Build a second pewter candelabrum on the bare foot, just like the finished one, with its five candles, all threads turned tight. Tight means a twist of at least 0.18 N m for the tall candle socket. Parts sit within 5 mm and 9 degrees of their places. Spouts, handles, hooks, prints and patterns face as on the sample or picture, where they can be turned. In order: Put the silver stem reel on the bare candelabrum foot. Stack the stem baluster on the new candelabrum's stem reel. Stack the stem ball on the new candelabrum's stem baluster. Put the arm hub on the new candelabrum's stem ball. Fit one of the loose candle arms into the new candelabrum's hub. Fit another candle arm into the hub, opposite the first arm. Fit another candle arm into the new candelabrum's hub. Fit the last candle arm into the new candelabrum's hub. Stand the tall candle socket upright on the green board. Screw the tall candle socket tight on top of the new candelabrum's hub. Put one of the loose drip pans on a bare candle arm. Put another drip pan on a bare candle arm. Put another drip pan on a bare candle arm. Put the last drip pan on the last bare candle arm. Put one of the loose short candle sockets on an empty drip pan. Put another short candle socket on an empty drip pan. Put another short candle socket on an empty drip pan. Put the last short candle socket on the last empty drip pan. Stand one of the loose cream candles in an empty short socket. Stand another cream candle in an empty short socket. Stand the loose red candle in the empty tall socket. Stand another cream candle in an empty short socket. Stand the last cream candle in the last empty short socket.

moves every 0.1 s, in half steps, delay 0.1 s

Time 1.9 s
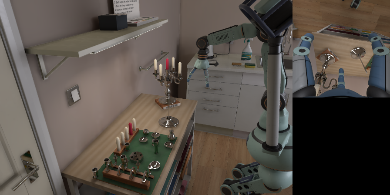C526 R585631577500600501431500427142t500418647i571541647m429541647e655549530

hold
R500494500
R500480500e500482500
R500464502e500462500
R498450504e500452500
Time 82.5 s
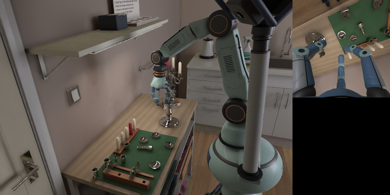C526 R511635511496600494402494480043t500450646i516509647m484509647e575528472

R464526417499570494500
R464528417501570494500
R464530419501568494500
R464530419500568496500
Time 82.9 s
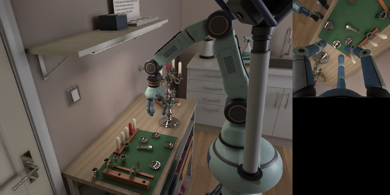C526 R503641492498600496405499530043t500450646i516509647m484509647e571529469

R464530417500570496500
R464532417500568496500
R464534417500568498500
R464536417502568498500
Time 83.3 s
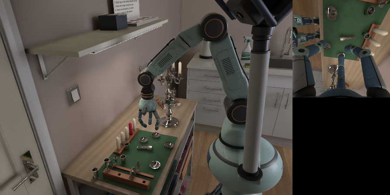C526 R495648474500600498432501573043t500450646i516509647m484509647e564531466

R464536417502568498500
R464538417502568498500
R462538415502570500500
R464540417504568500500
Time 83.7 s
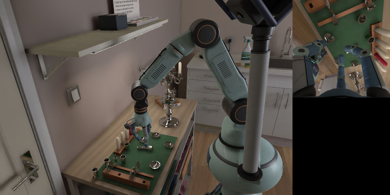C526 R487656456501600500476500597043t500450646i516509647m484509647e554536460

R466542419504566500500
R469540428502558500500
R473534438502550502500
R481526455502538502500
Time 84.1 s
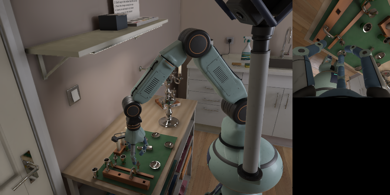C526 R480665439502600502522497597043t500450646i516509647m484509647e543543452

R488520468502526502500
R494510483500514500500
hold
hold
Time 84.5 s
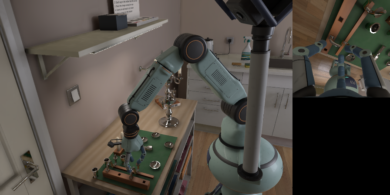C526 R478668433502600503538496592043t500450646i516509647m484509647e538547448

R500500502
R500502502500500502500
R498512502
R496522501498500504500
